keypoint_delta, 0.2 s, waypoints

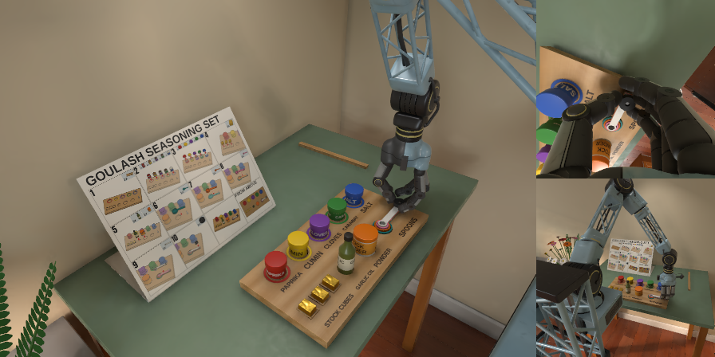R 310 628 784, 1 100 -3, 94 -2 -35, 17, tips 0 -18 176, 30 -2 172, 0 22 178, -30 13 179. Camera 686, -3 58 82, 100 5 0

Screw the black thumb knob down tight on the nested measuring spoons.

R501500500497500502505500497t500499500i500500500m500501500r500500500
